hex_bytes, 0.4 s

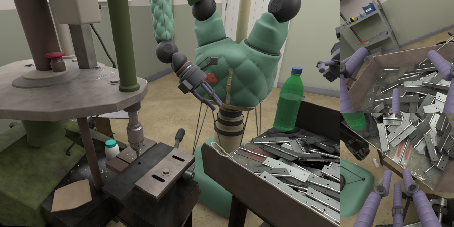R 148 301 648, 67 68 -30, 12 -50 -86, 23. L 444 170 509, -56 7 -83, -83 -8 55, 102. Camera 454, -2 46 89, 100 4 0

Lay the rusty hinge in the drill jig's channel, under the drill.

7F78DAC5D98E676355C4A800800800800800800000
